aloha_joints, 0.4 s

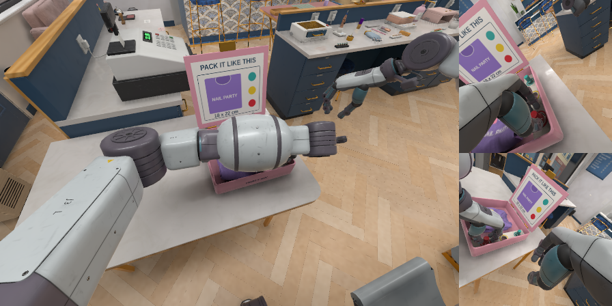R joints 105 100 -87 111 104 -50 -25, 545 -565 213, 0 0 -100, 87 50 0, 25, tips 21 35 154, 30 81 155, 6 81 154. L joints 93 -10 -95 96 32 -101 103, 518 -363 70, 1 0 -100, -100 0 -1, 23, tips 21 -36 153, 30 -79 155, 6 -80 155. Torso joints 468. Base. Head -20 52. Camera 193 -26 621, 58 -21 -79, -34 -94 0
[1.617, -0.179, -1.664, 1.668, 0.562, -1.756, 1.795, 0.19, 0.021, -0.036, 0.153, 0.030, -0.079, 0.155, 0.006, -0.080, 0.155, 1.832, 1.743, -1.512, 1.933, 1.819, -0.868, -0.437, 0.21, 0.021, 0.035, 0.154, 0.030, 0.081, 0.155, 0.006, 0.081, 0.154, 0.468, 0.000, 0.000, 0.000, -0.349, 0.906]

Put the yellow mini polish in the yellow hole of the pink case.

[1.628, -0.179, -1.643, 1.681, 0.574, -1.776, 1.786, 0.20, 0.021, -0.036, 0.153, 0.030, -0.080, 0.155, 0.006, -0.080, 0.154, 1.832, 1.743, -1.512, 1.933, 1.819, -0.868, -0.437, 0.21, 0.022, 0.035, 0.154, 0.030, 0.081, 0.155, 0.006, 0.080, 0.155, 0.468, 0.000, 0.000, 0.000, -0.347, 0.907]
